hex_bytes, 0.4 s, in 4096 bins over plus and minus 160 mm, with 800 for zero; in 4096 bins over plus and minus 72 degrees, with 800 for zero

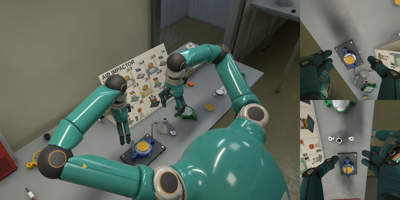R 91 770 779, -3 100 -3, 74 0 -68, 57, tips 0 -37 145, 12 37 147, -12 36 146. L -111 766 648, 1 100 0, -31 0 95, 88, tips 0 53 145, 12 -52 147, -12 -52 146. Base. Camera 957, 0 68 73, 100 0 0

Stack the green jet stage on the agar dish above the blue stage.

D938C97A58217A97FE8AE8008008008008008008008008002FBA6D83D7F780A9CD4C6800800800800800800800800800800800800
